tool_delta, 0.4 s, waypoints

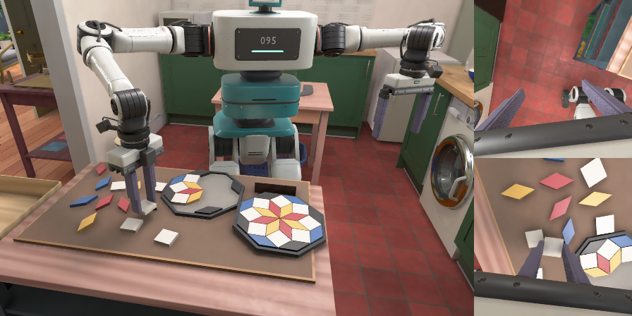R -227 489 664, 0 100 0, 50 0 87, 41. L 475 378 881, 0 100 0, -96 0 -29, 128. Base. Camera 545, 1 48 88, 100 -1 0

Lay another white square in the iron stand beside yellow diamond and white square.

R441564502500500530495 L500500500 B500500500
